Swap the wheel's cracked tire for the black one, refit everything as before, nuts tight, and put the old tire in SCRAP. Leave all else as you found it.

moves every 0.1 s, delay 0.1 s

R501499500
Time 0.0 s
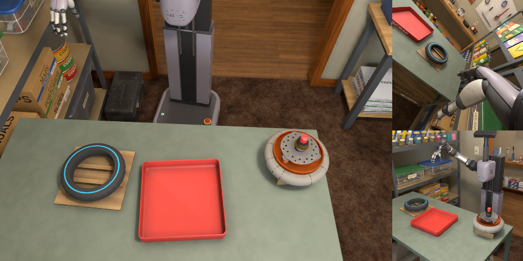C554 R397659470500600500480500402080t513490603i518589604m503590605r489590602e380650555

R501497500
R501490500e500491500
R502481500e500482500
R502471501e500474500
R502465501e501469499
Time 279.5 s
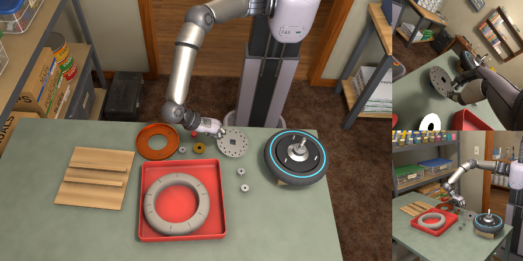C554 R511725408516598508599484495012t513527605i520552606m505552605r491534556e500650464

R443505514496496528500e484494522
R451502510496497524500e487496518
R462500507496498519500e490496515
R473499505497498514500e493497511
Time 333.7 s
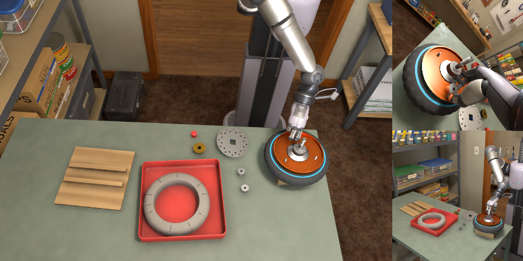C554 R579715401500600500456500410016t512525604i521554605m504553605r492535548e545621458

Rt505519493i498490497m501490496r500501499
Rt506518494i498491497m500491496
R502499501500502500500t507517495
Rt507516495
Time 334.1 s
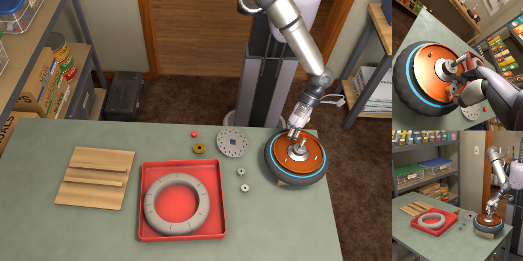C554 R580715401500600500438500422017t510524604i520554605m505554606r492536547e549622457

hold
R501499501500505500500t507518494m499490496
R502499501500516500500t507521492i498489496m499488495
R502499500500528500500t507523491i498488496
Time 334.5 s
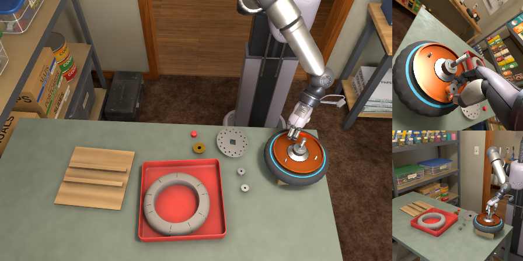C554 R580715401500600500437500423017t511524604i520554605m505554605r492536547e549623457

R502499500500536500500t507524491i498487496m500488495
R502499500500536500500m500487494
R502499500500525500500
R501499501500514500500t509522492i498488496m500488495
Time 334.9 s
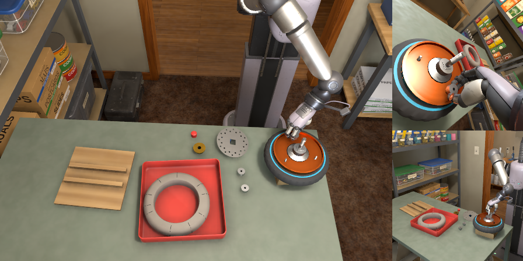C554 R580715401500600500415500447016t510525604i520554605m505553605r492536547e554626454

R501499501t510520493i498490496m500489495
Rt510519494i498490497m500490496
Rt510518494i498491497
hold
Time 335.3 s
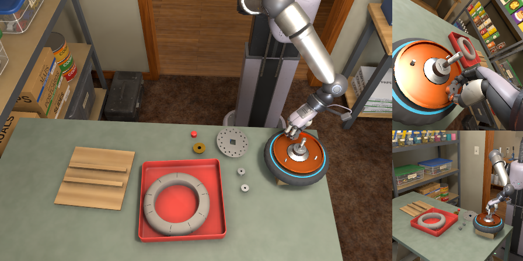C554 R580715401500600500410500457017t509524604i520554605m505554605r492536547e555628454

Rt506511497i499494498m500494497
Rt501502500i500499500m500499500
R501498500t500499500i500501500m500501500
Rt500498500i500502500m500502500
Rt501497500i500503500m500503500
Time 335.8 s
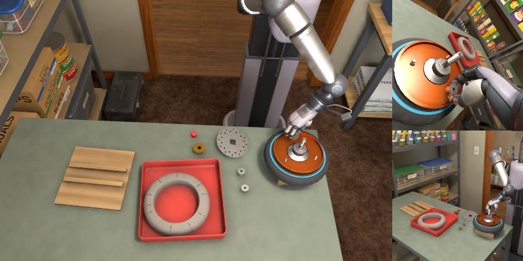C554 R580715401500600500410500457019t508523604i520555605m505555606r492536547e555628454

R501499501t501496500i500504500m500503500
Ri500502500
Rt501498500m500502500r500499502
Rt502499500m500501499r500499504
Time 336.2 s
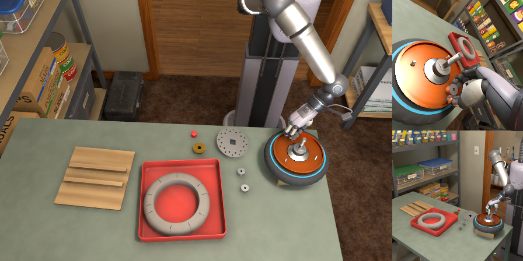C554 R580714401500600500410500457027t509519604i520559605m505559606r492536547e555628454

R500498501t502500500r500499505
R500492501t502500500i500501500r500499505
R500479501r500499504e499488508
R501462501r500499503
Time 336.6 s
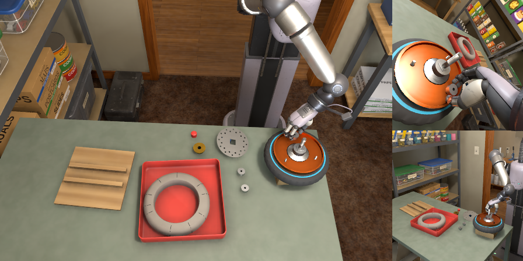C554 R580714401500600500410500457028t511519604i520559605m505560605r492534552e555627454

R501442501r500500502
R501427501
R500418501
R500417501t501500500
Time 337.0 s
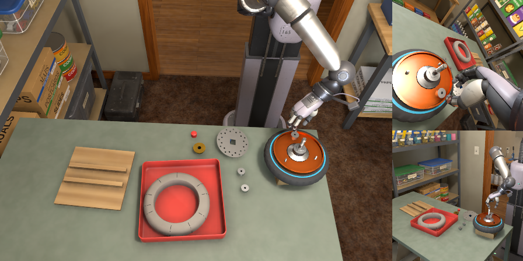C554 R580699401500600500410500457028t512519604i520560605m505560605r492534555e553620459

R501423501
R501436502
R501459502
R501479501
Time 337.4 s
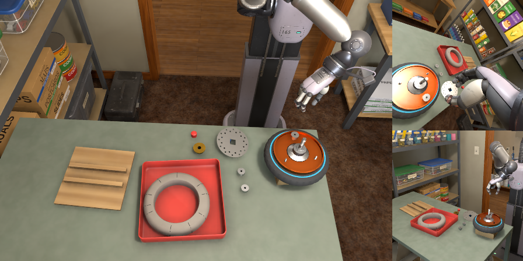C554 R580675401500600500409500457028t513519604i520560605m505560605r492534555e550613465

hold
hold
hold
hold
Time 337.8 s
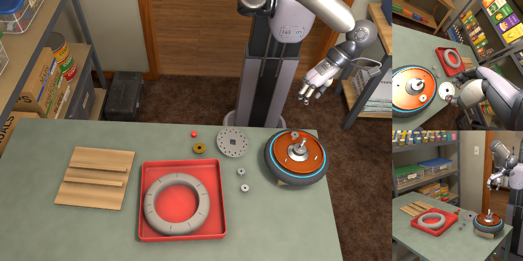C554 R580669401500600500410500457028t513519604i520560605m505560605r492534555e550612466

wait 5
R501500499499499500500
R501500494497497500500
R501499488494494499500
R501497481491491498500
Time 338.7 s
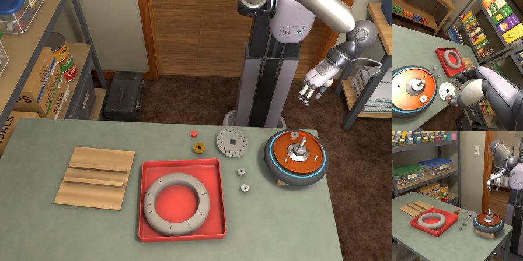C554 R580670401500600499410500456028t513519604i520560605m505560605r492534555e550612466

R503495474488487497500e488502497
R504493468485483496500e483504495
R507490463482479496500e479506494
R510486460479476496500e476508494
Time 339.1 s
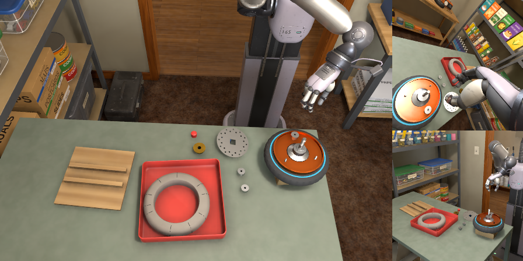C554 R581669393504599488416497446028t513519604i520560605m505560605r492534555e547613465

R514481459476472495500e474509494
R519475460473469495500e471510495
R522470463472465496500e469512495
R526464469470462498500e467514496
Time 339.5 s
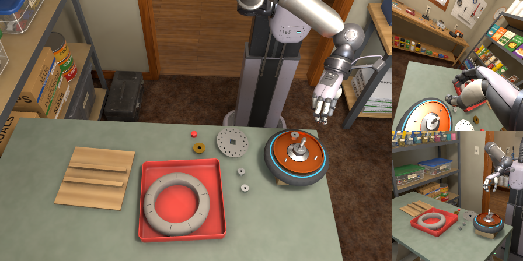C554 R585664379515593467434485427028t513519604i520560605m505560605r492534555e540615463

R528460477469459500500e465516496
R529457487467457501500e463517498
R529457499466455504500e462519499
R526459511466455506500
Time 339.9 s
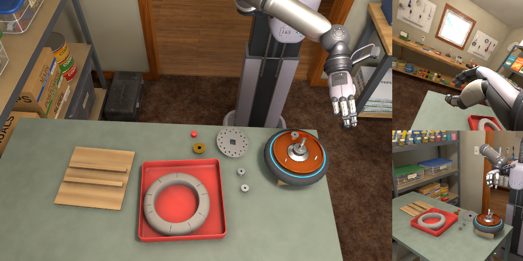C554 R594651369534579449468459414028t513519604i520560605m505560605r492534555e530620462

R522463521467455509500
R515470528469457511500e464522504
R506480531472460514500e466521505
R497492531478463516500
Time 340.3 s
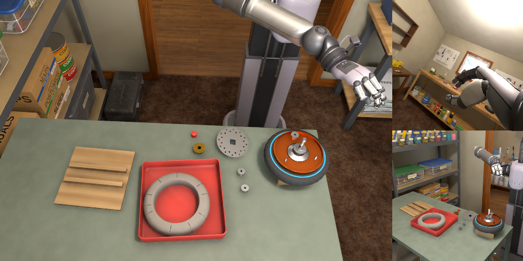C554 R602639373555563446512430430028t513519604i520560605m505560605r492534555e518626462

R486505526485468518500e473517507
R475517520494474520500e477515508
R463529511503481523500e481512508
R451538503511489525500e484509508
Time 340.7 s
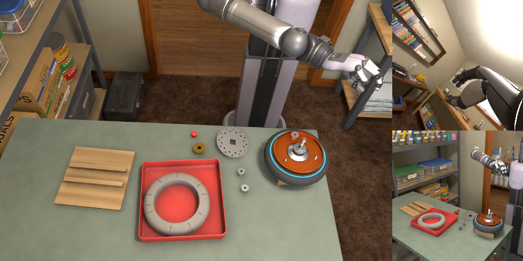C554 R599638382563563455546423456028t513519604i520560605m505560605r492534555e509631465

R441544497517497527500e487507507
R433545494521505527500e489505507
R427544492523512527500e491504507
R424540492524517525500e492503506
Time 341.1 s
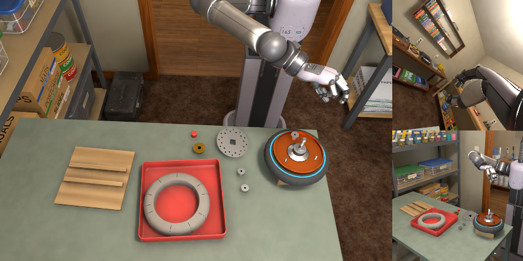C554 R581651383546584470568445451028t513519604i520560605m505560605r492534555e504634467

R424535494522520523500e493502505
R428529496520522520500e494502505
R435523499517521518500e495502504
R444517500514520515500e496502503
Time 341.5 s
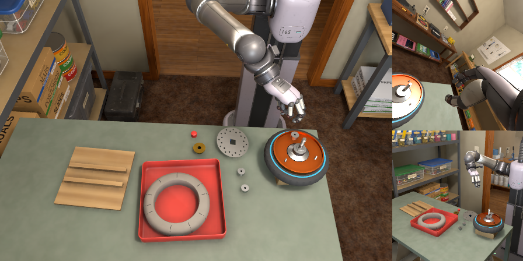C554 R557664381519597486566477429028t513519604i520560605m505560605r492534555e502635469

R455512502511517512500e497501502
R468508502508513509500e498500502
R480505502505508506500
hold
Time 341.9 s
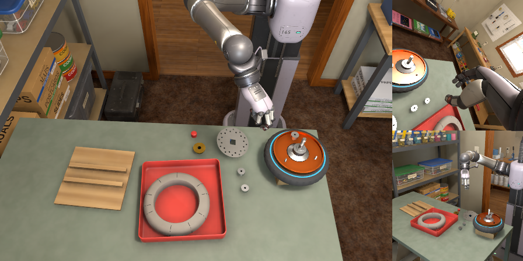C554 R540669381503600498553497415028t513519604i520560605m505560605r492534555e500636470

hold
hold
hold
hold
hold
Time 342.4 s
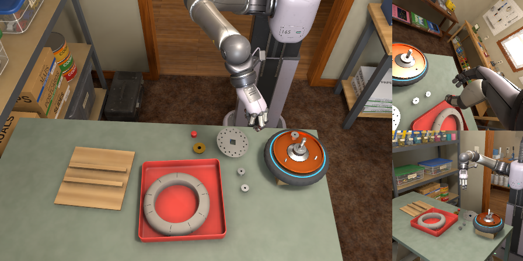C554 R537670381500600500550500413028t513519604i520560605m505560605r492534555e500636470

hold
R502498501
hold
hold
R502499501
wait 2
R501518501
R501538501
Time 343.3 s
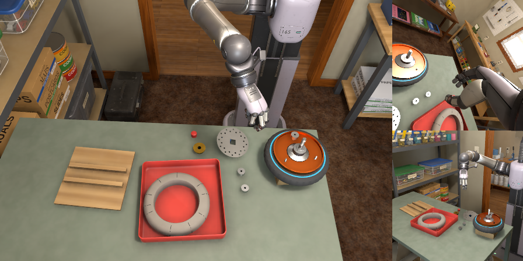C554 R537670381500600500550500413028t513519604i520560605m505560605r492534555e500636470

R501560501
R501571501
R501577501e492526496
R501578501e494528494
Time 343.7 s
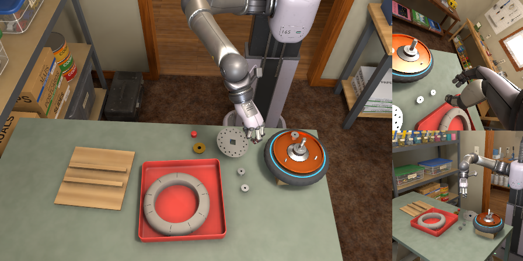C554 R537688381500600500550500413028t513519604i520560605m505560605r492534555e498640470

R501579501e496531492
R501578501
R502574501
R502567502
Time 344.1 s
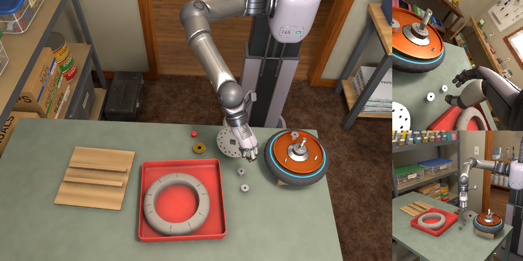C554 R537713381500600500550500413028t513519604i520560605m505560605r492534555e497649467

R501552502
R501538502
R501526501
R501518501
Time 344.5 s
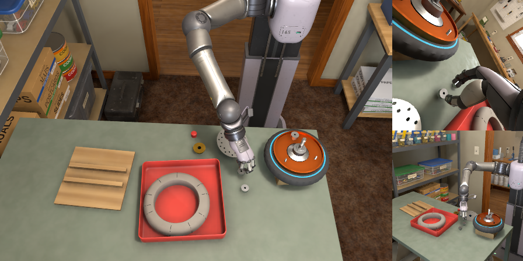C554 R537729381500600500550500413028t513519604i520560605m505560605r492534555e499655464

R501510500
R501505501
hold
hold
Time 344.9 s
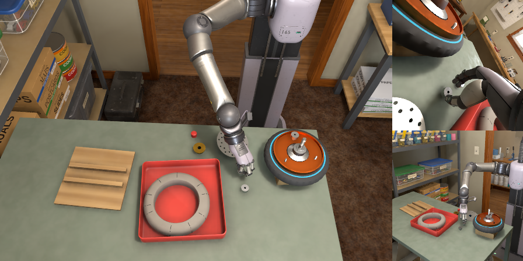C554 R537733381500600500550500413028t513519604i520560605m505560605r492534555e499658463

hold
hold
R499505499
R498511498
R498517499
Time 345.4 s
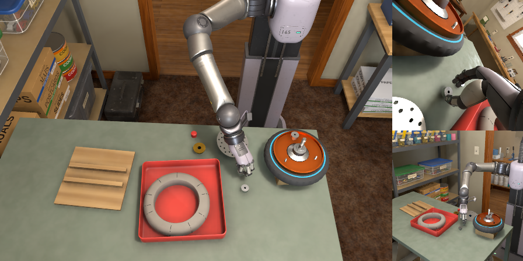C554 R537734381500600500550500413028t513519604i520560605m505560605r492534555e499658463

R499518499
R500513500
hold
R501502501
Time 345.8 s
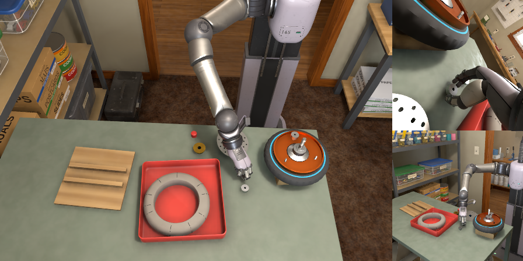C554 R537739381500600500550500413028t513519604i520560605m505560605r492534555e500661462

Rt500503500i500496500m500496500
Rt500504500i500495500m500495500
Rt500504500i500495500
Rt500503500i500496500m500496500
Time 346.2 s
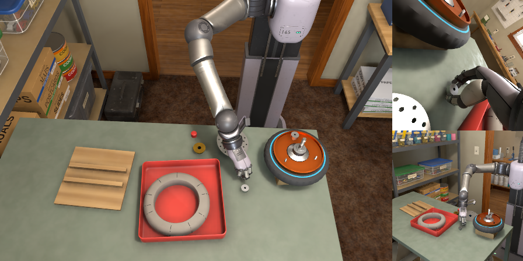C554 R537740381500600500550500413022t513521604i520556605m505556605r492534555e500661461

Ri500498500m500499500
Rt501510497i499496498m500496498r500500499
Rt501517495i499492498m499493497r500500497
Rt502519494i499491497m499492496
Ri499490497m500491497
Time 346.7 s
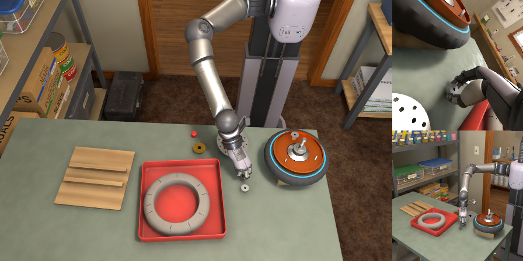C554 R537740381500600500550500413019t513523604i520555605m505554605r492534554e500661461

Ri498489497m500491497r500500498
Rt501518494r500500498
Rr500500498
hold
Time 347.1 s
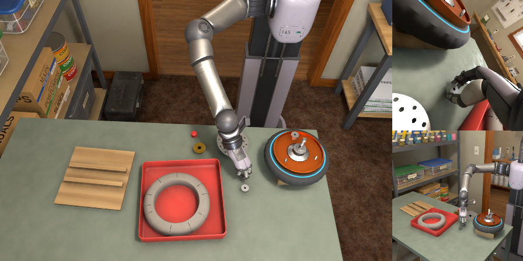C554 R537740381500600500550500413017t513524604i520554605m505554605r492534551e500661461

Rr500500498
hold
R502497501
R504486501500498500500r500501498
R507472501500496500500e496492504
R513457500500494500500e496485506
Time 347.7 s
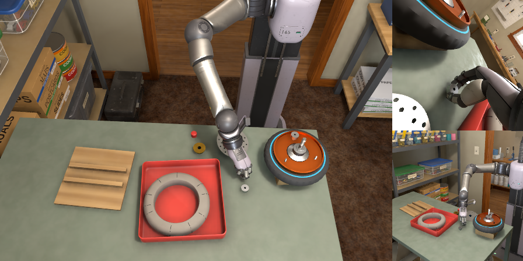C554 R537739381500600500550500413017t513524604i520554606m505554605r492534548e500661461

R521448501500493500500e499481503
R531442501500492500500t500518494r499501500e503477501
R539440501500491500500e508476497
R548440501500490500500e513476494
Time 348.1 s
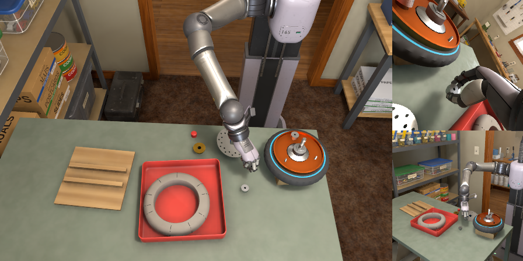C554 R542725381500600500556500417017t513524604i520554606m505554605r492535547e500655463

R554441501500489500500
R560445502500489500500
R563450502500489500500
R563458502500490500500
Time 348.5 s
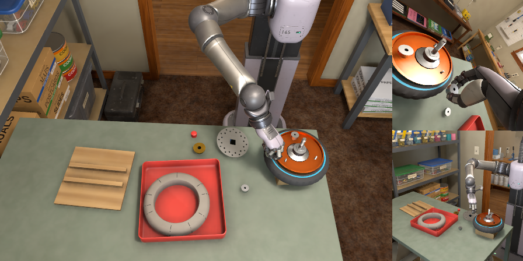C554 R558706381500600500565500424017t512524604i520554605m505554605r491536547e505648460

R561466502500491500500
R557478502500492500500e532492484
R553488501500493500500e530498485
R546500501500493500500
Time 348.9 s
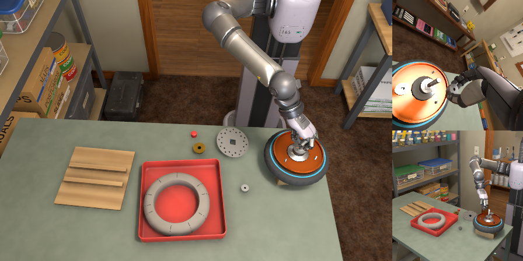C554 R577695381500600500573500431017t512524604i520554605m505554605r491536547e515642455

R540510501499494500500
R531521501499494500500
R523530501499495500500
R514533501500495500500
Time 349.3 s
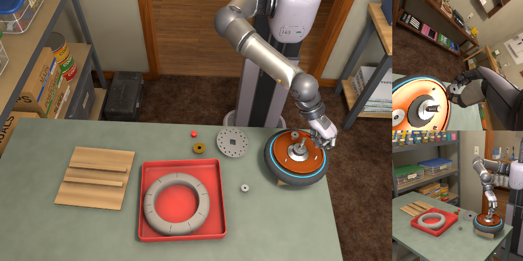C554 R590696381500600500577500436017t512524604i520554605m505554605r491536547e523643451

R508532501
R504525501
R502517501
R502510502500499500500
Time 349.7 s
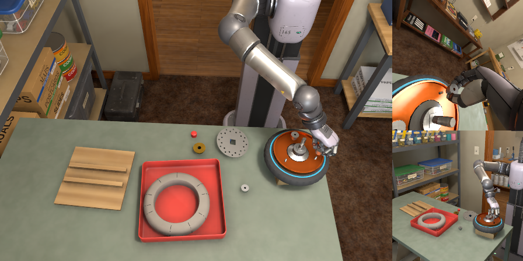C554 R593707381500600500580500440017t512524604i520554605m505554605r491536547e526648448

R501506501
hold
hold
hold
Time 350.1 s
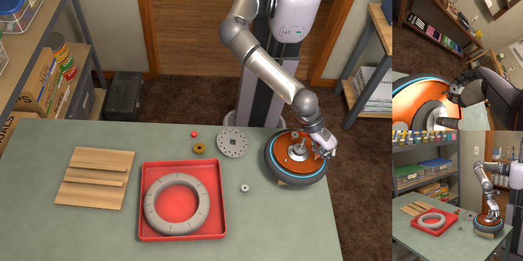C554 R594710381500600500580500440017t512524604i520554605m505554605r491536547e526650448

hold
hold
hold
R500499502
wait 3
R501502501
R501505501
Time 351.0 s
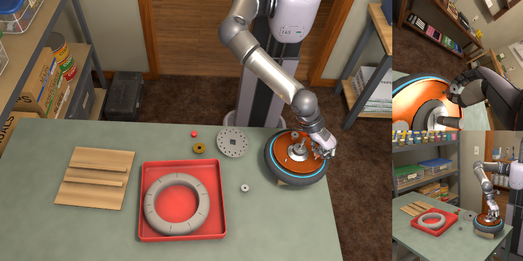C554 R593710381500600500580500441017t512524604i520554605m505554605r491536547e526650448

R501507502
R501508501
hold
R501503501
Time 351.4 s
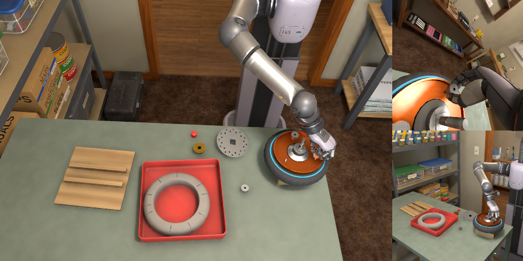C554 R593712381500600500580500441017t512524604i520554605m505554605r491536547e526650448

hold
hold
hold
R500503501
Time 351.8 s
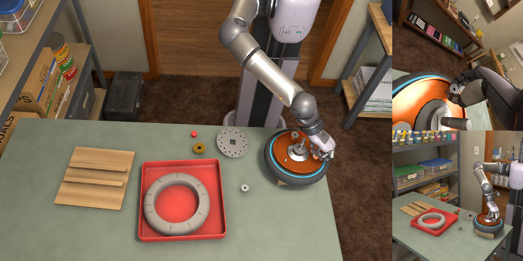C554 R594713381500600500580500441017t512524604i520554605m505554605r491536547e526651448

R500506501500503500500
R501506502500516500500
R501503502500531500500
R501501502500544500500
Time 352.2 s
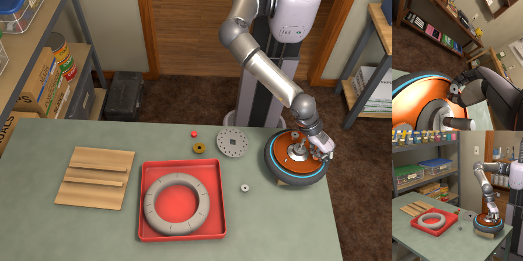C554 R593714381500600500578500437017t512524604i520554606m505554605r491536547e527650448

R501500502500550500500e553443511
R500500502500554500500
R500500501499561501500
R499500501499568501500e571481511
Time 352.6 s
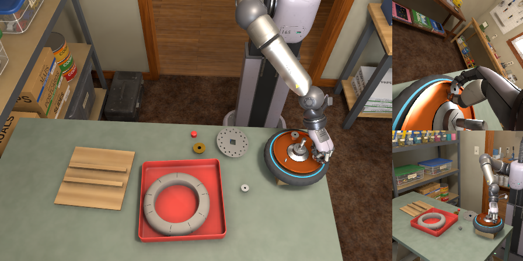C554 R594714382500600501539501408017t510524604i520554605m505555605r491536547e540633451

R500499501499573501500
R500499501499575501500t504517495i499489496e555517500
R501500501499575501500e542536491
R501500502499571500500e531548486
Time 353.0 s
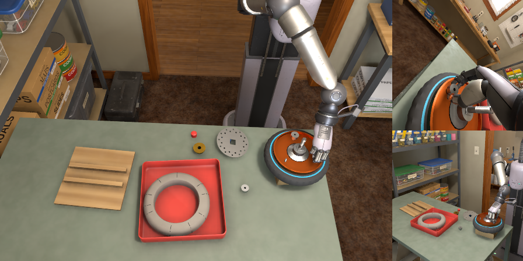C554 R594714381500600501465501406017t511524604i520554605m505554605r491536547e561630453

R501500502499563500500
R501500502500554500500
R501500502500546500500t503516496i498493498m500494498e529558495
R502500502500534500500t501506499i499497499m500498499
